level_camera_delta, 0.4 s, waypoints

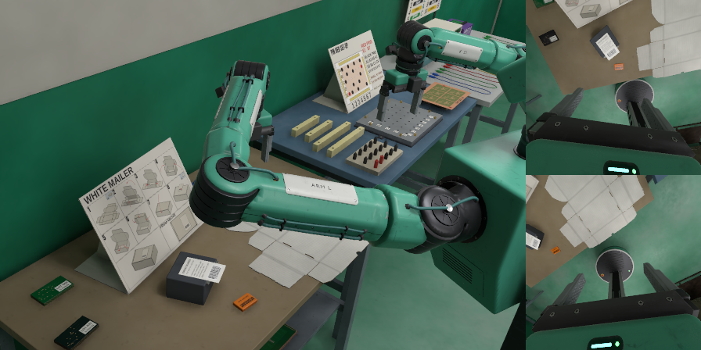R 423 642 1425, 0 100 0, 86 0 51, 110. L 15 688 1180, 0 100 0, 86 0 52, 110. Base. Camera 1152, 5 52 85, 100 -9 0

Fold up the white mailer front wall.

R499500500 L500500500500500500500 B562410590
